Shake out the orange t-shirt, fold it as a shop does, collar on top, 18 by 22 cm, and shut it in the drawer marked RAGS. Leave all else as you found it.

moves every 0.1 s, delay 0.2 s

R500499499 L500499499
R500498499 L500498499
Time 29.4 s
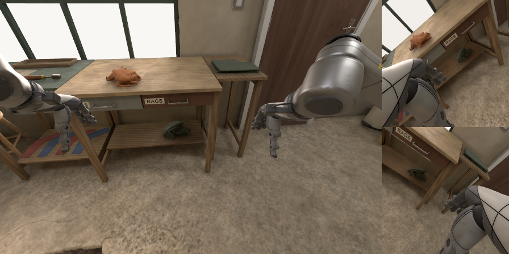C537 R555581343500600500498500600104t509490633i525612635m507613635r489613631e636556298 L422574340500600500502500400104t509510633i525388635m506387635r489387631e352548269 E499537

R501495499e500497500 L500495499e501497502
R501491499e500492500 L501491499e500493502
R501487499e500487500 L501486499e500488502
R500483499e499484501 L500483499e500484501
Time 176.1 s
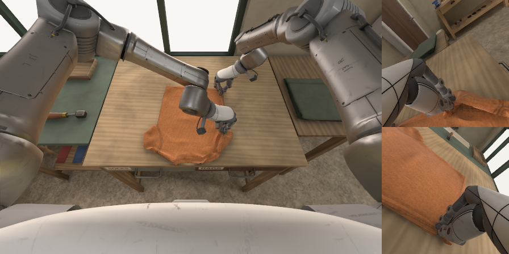C559 R540657397500600500400500507000t518545634i526552635m505551635r488551632e569546338 L536647335510599502402511481000t517457635i527447635m506446636r488448631e438547338 E500559

Rt503527487 L516498490500504500500t504467485
Rt503527487 L516499490500504499500t504467484
Rt503527487 L515501490500504499500t504467484
Rt503527487 L515504489500504499500t504467485
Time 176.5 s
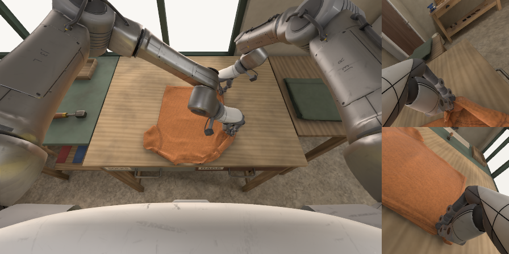C559 R539657397500600500400500507000t518545634i526552635m505551635r488551632e569546338 L543646331510599502401510487000t517457635i527447635m506446636r488448631e447544338 E500559

Rt503527487 L514507489500504498500t504467485
Rt503527487 L513509489500504497500t504467485
Rt503527487 L511511490500504498500t504467484
Rt503527487 L510512490500504499500t504467484
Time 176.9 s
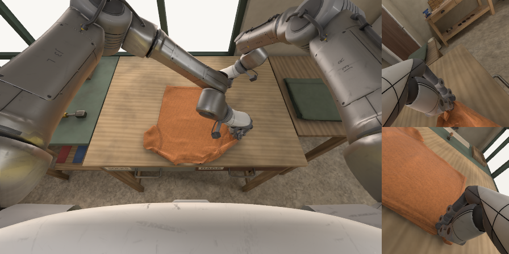C559 R539657397500600500400500507000t518545634i526552635m505551635r488551632e569546338 L549648328512599501401512492000t517457635i527447635m506446636r488448631e455544337 E500559

Rt503527487 L509511491500504499500t504467484
Rt503527487 L506509493t504467485
Rt503527487 L503506495501502500500t504467485
Rt503527487 Lt504467484
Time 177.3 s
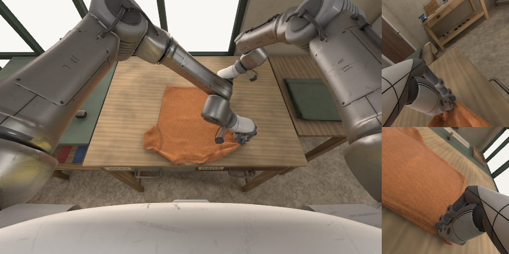C559 R539657397500600500400500507000t518545634i526552635m505551635r488551632e568546338 L555653324514599500401514499000t517457635i527447635m506446636r488448631e464547335 E500559

Rt503527487 Lt504467484
Rt503527487 L499499498t504467484
Rt503527487 Lt504467485
Rt503527487 Lt504467485
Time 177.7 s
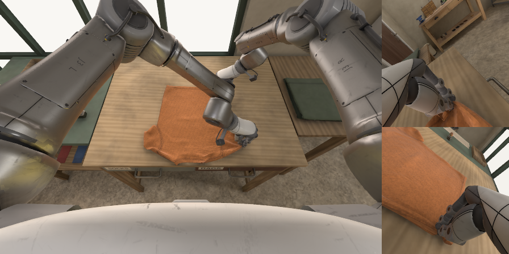C559 R539657397500600500400500507000t518545634i526552635m505551635r488551632e569546338 L555655324514599500401514500000t517457635i527447635m506446636r488448631e465547335 E500559

Rt503527487 Lt504467484
Rt503527487 Lt504467484
Rt503527487 L498499497t504467484
Rt503527487 Lt504467485
Rt503527487 Lt504467485
Rt503527487 Lt504467484
Rt503527487 Lt504467484
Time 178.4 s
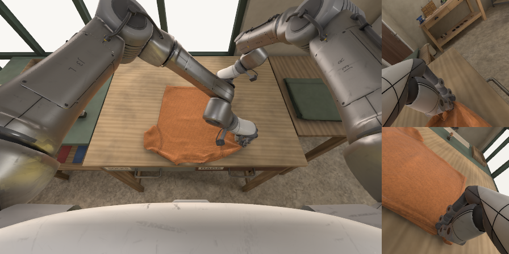C559 R539657397500600500400500507000t518545634i526552635m505551635r488551632e569546338 L555655323514599500401514500000t517457635i527447635m506446636r488448631e464547335 E500559

R498496498t503527487 L497495497499497500500t504467484
R497494499t503527487 L494490498499494501500t504467485
R494491499t503527487 L489482498500491501500t504467485e462520505
R493489499t503527487 L486477498500489502500t504467484e459523503
R492487499t503527487 L485475499500487502500t504467484e464514502
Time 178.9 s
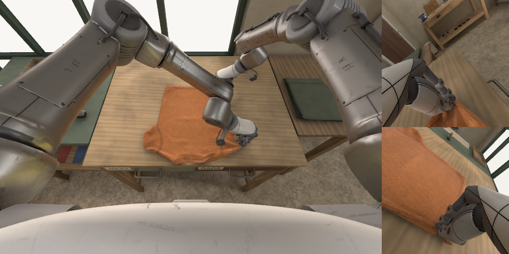C559 R539657397500600500400500507000t518545634i526552635m505551635r488551632e568545338 L554653323513599500401513496000t517457635i527447635m506446636r488448631e459550336 E500559

R493488499t503527487 L485476499500486503500t504467484e474505501
R493490499t503527487 L483479499499486503500t504467485e479503500
R492491499t503527487 L481481500499485503500t504467485
R490493499500499500500t503527487 L477485501499484503500t504467485
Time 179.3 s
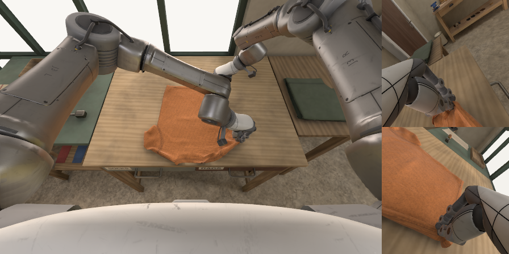C559 R536652397500600500400500508000t518545634i526552635m505551635r488551632e567540338 L548642324509600502403509476000t517457635i527447635m506446636r488448631e442557337 E500559

R489493500t503527487 L475487501499484503500t504467485
R489493500t503527487 L475488501499484503500t504467485
R490494499t503527487 L475489501498484503500t504467485
R491495499t503527487 L475491500498484504500t504467485
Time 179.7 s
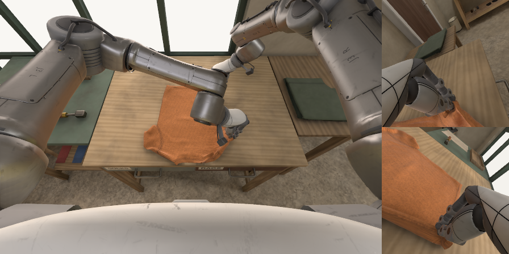C559 R533649397500600500400500507000t518545634i526552635m505551635r488551632e565539338 L540637324506600502410506457000t517457635i527447635m506446636r488448631e436557337 E500559

R491496499t503527487 L475493500499484504500t504467485
R491497500t503527487 L475497501499484502500t504467485
R490499499t503527487 L475502501499484501500t504467485
R490501499t503527487 L475506500500483501500t504467485
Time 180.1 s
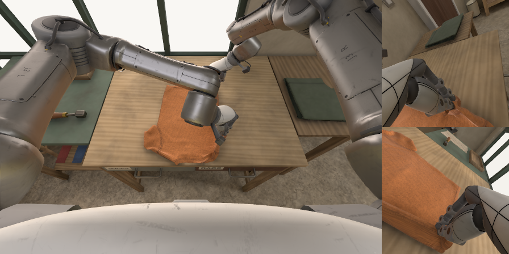C559 R529648397500600500400500507000t518545634i526552635m505551635r488551632e563537338 L529633325501600500422501437000t517457635i527447635m506446636r488448631e430557336 E500559

R491501499t503527487 L475507500500483501500t504467485
R492501499t503527487 L476508500500484501500t504467485
R492502499t503527487 L476508500500484501500t504467485
R492502499t503527487 L476509500500483501500t504467485
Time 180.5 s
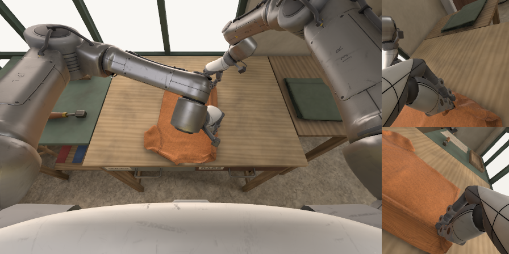C559 R525648398500600500400500507000t518545634i526552635m505551635r488551632e561538338 L519635326501600499439500420000t517456635i527447635m506446636r488448631e424561334 E500559

R492502499t503527487 L476509500500483501500t504467485
R492503499t503527487 L477512500500484501500t504467485
R493505499t503527487 L477514500501485501500t504467485
R493506499t503527487 L479517500501486500500t504467485
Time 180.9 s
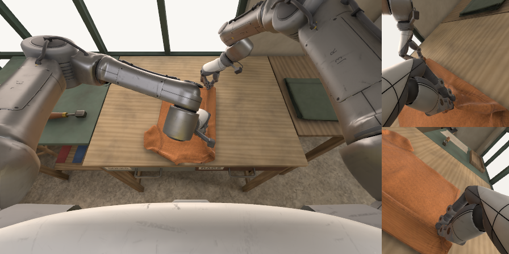C559 R522649398500600500400500507000t518545634i526552635m505551635r488551632e558540338 L509638326501600499460500408000t517456635i527447635m506446636r488448631e419566332 E500559

R494506499t503527487 L480518500500487500500t504467485
R494506499t503527487 L480520500500487501500t504467485
R494506499t503527487 L481520500500487501500t504467484m500511494
R495506499t503527487 L484517500500489500500t504467484
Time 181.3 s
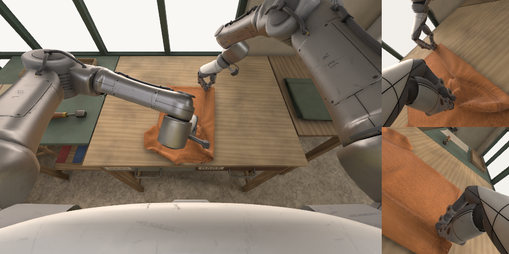C559 R519652398500600500400500507000t518545634i526552635m505551635r488551632e556543338 L500645327501600500479500402000t517456635i527447635m506446636r488448631e415572329 E500559

R497504499t503527487 L488512499500491500500t504467484
Rt503527487 L493506499t504467485
Rt503527487 L498502499501498501500t504467485
R500499499t503527487 Lt504467484
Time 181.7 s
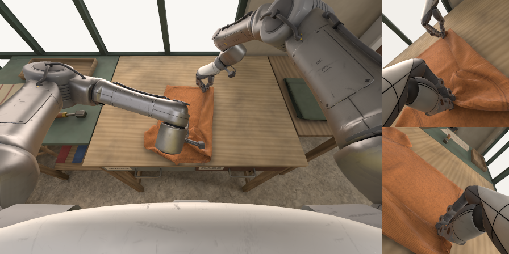C559 R517655398500600500400500507000t518545634i526552635m505551635r488551632e555546338 L493653327501600499496499400000t517456635i527447635m509446636r488448631e411579326 E500559

Rt503527487 Lt504467484
Rt503527487 Lt504467485
Rt503527487 Lt504467485
Rt503527487 Lt504467485
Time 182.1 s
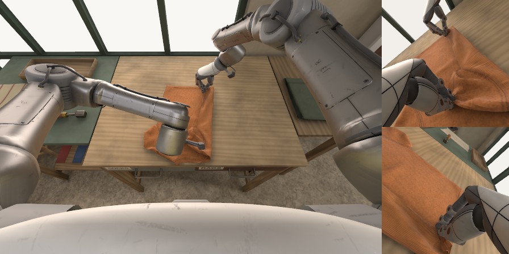C559 R517655398500600500400500507000t518545634i526552635m505551635r488551632e554546338 L493653327500600500497500400000t517456635i527447635m509446636r488448631e412579326 E500559

R501498498t503527487 L501499499t504467485
Rt503527487 L502499500t504467485
Rt503527487 Lt504467484
R501499498t503527487 Lt504467484
Rt503527487 Lt504467485
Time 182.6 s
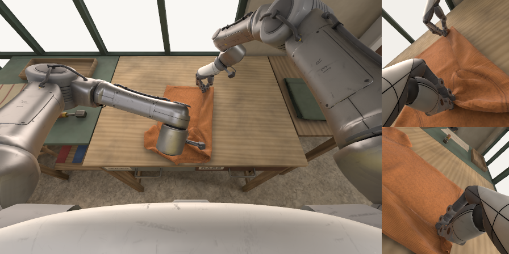C559 R517655398500600500400500507000t518545634i526552635m505551635r488551632e555546338 L493653328500600500497500400000t517456635i527447635m509446636r488448631e412579326 E500559

Rt503527487 L500499499t504467485
Rt503527487 Lt504467485
R498499499t503527487 Lt504467485
R496500499t503527487 L499500499500499500500t504467485
R494500499t503527487 L498501500t504467485
R493500499t503527487 L498502500500499500500t504467485
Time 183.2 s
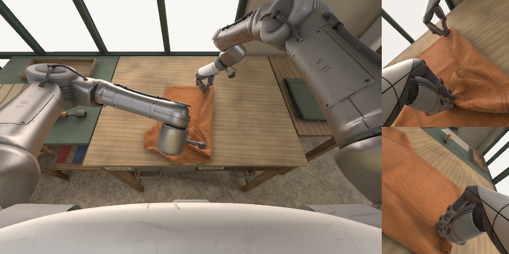C559 R517655398500600500400500507000t518545634i526552635m505551635r488551632e555546338 L493653328500600500497500400000t517456635i527447635m509446636r488448631e412579326 E500559

R492500499t503527487 L498502500500498500500t504467485e496504497
R491501499t503527487 Lt504467485
R493500499t503527487 L499501499t504467485
R495500499500501500500t503527487 L499501499500499500500t504467485
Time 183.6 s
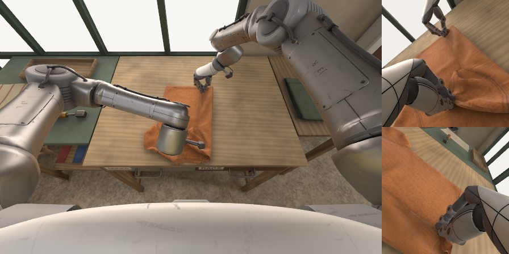C559 R514656398500600500400500507000t518545634i526552635m505551635r488551632e552548338 L492654328500600500499500400000t517456635i527447635m509446636r488448631e411580325 E500559

Rt503527487 Lt504467485
Rt503527487 Lt504467485
Rt503527487 Lt504467485
Rt503527487 Lt504467485
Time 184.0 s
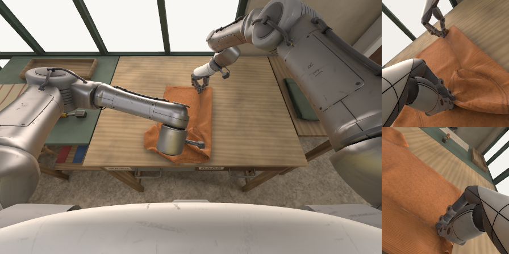C559 R512656399500600500400500508000t518545634i526552635m505551635r488551632e551548338 L492655328500600500500500400000t517456635i527447635m509446636r488448631e411581325 E500559

Rt503527487 Lt504467484
R499499498t502524489i495487494m501495497r500502500 Lt504470486i494515493m497509495r500499500
R497499498t500509495i498497498m501504499r500508500 L500500499t501486493i498501499m498500497r500492501
R496499498t498492500i500511501m501515501r500514500 Lt499505498i499489500m499488500r500488500
R496498498t498486501i500512500m500512500 L500499499t498512499i498486500m499485499r500485500
R497498498t498486502i500513501m500513501r500508500 L500498499t498514500i498486499m498486500r500489500
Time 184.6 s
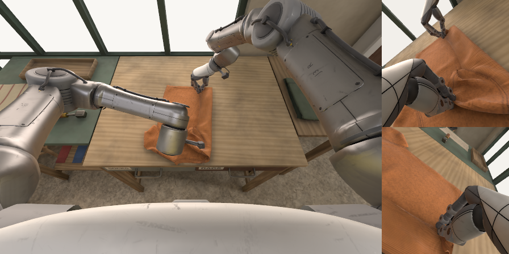C559 R511656398500600500400500508000t518545633i526555635m506557634r488559631e550548338 L492655328500600500500500400000t517456634i527443636m508442635r488441632e411581325 E500559

R497497498t499492501i499509500r500506500 L500497499t498509501i498491500m499494500
R498496498 L500496500t500503500i499497500
R498495499 L500496500m500501500
R499496499 L500496500t500499500
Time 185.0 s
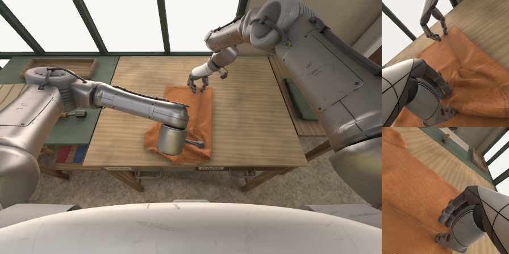C559 R510656398500600500400500508021t515532634i525568636m506569635r488569631e550548338 L492654328500600500500500400024t515469634i524430635m506429635r488430632e411581325 E500559

R500496498 L500496500
R501496498
hold
hold
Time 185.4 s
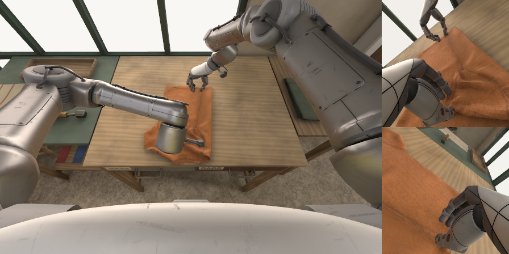C559 R509654398500600500400500508022t515531634i525569635m506570635r488570631e549547338 L492653329500600500500500400022t515468634i525430635m506430635r488430632e411580325 E500559

hold
Le502493504
Le509480511
Le515471515
Le518468515
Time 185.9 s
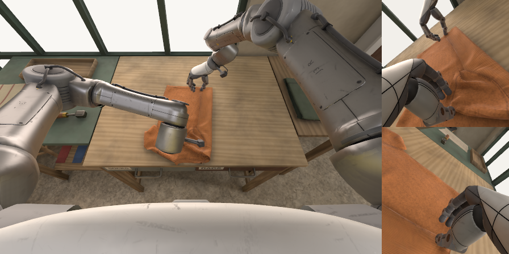C559 R509654398500600500400500508022t515531634i525569635m506570635r488570631e550546338 L492653328500600500500500400022t515468634i525430635m506430635r488430632e411579326 E500559

R501496498 L500496499e516469513
R500488498 L499488499500502501500e507473509
R501479496501502500500 L496479501500504501500
R505471492501504500500 L489472506500506500500
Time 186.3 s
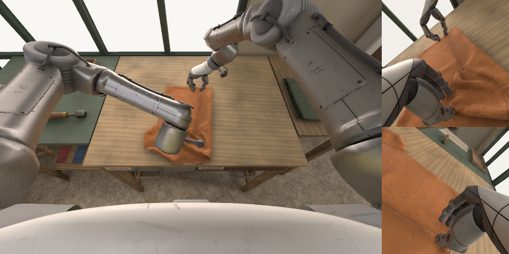C559 R509654398500600500400500508022t515531634i525569635m506570635r488570631e550546338 L491653328501600500500500400022t515468634i525430635m506430635r488430632e418567332 E500559

R510470486500507500500 L482471511500509500500
R515473481499510500500 L475474516500512500500
R518478477499512500500 L470479521499514500500
R521482475500513500500 L467483524499514500500
